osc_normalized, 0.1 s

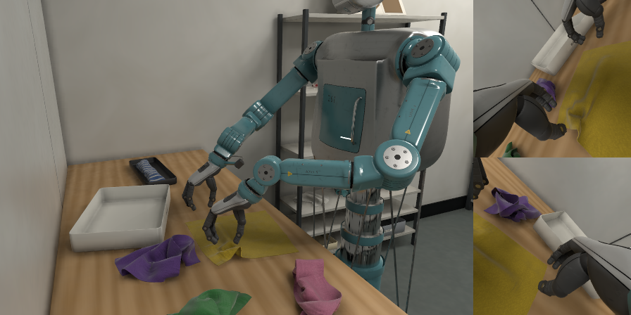R 551 -113 63, 0 0 -100, 100 -9 0, 38, tips 15 21 124, 21 73 125, 4 74 125. L 557 114 61, 5 2 -100, -85 52 -3, 39, tips 15 -20 124, 21 -73 125, 4 -74 125. Base. Camera 849 914 532, -36 -89 -29, -92 38 -2

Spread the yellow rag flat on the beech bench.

[-0.034, 0.001, 0.002, 0.001, -0.001, -0.005, 0.21, 0.000, 0.000, 0.000, 0.000, 0.000, 0.000, 0.000, 0.000, 0.000, -0.010, 0.010, 0.003, -0.010, 0.009, 0.099, 0.19, 0.000, 0.000, 0.000, 0.000, 0.000, 0.000, 0.000, 0.000, 0.000, 0.000, 0.000, 0.000]
